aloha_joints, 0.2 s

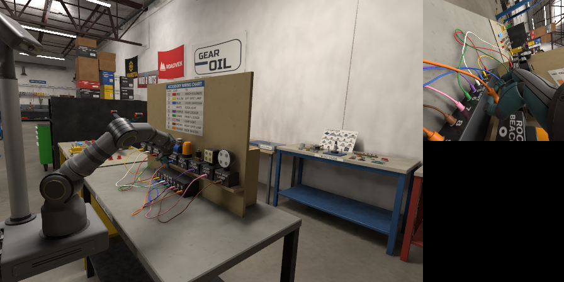R joints 32 44 60 87 2 37 -89, 565 194 1045, 38 9 -92, 0 99 10, 5, tips 15 26 90, 16 49 91, 5 38 52. Torso joints 582. Base. Camera -34 -882 1383, 64 75 -15, 76 -65 4
[0.567, 0.762, 1.054, 1.516, 0.035, 0.646, -1.549, 0.06, 0.015, 0.026, 0.090, 0.016, 0.049, 0.091, 0.005, 0.038, 0.052, 0.582, 0.000, 0.000, 0.000]

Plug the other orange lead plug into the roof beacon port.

[0.567, 0.761, 1.055, 1.517, 0.035, 0.646, -1.549, 0.00, 0.016, 0.030, 0.089, 0.016, 0.045, 0.089, 0.005, 0.038, 0.053, 0.582, 0.000, 0.000, 0.000]
